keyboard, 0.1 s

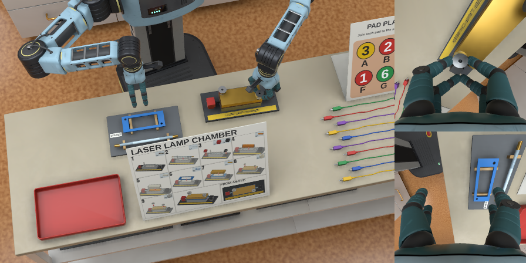R -217 1690 872, 0 100 -1, 16 -1 -99, 112, tips 19 -66 131, 19 66 131, -19 66 131, -19 -66 131. L 202 1734 876, 0 100 0, -70 1 71, 21, tips 19 18 131, 19 -19 131, -19 -6 126, -19 6 126. Base. Camera 2625, -1 92 39, 100 1 0

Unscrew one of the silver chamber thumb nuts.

L> a4 w1 q12 x15
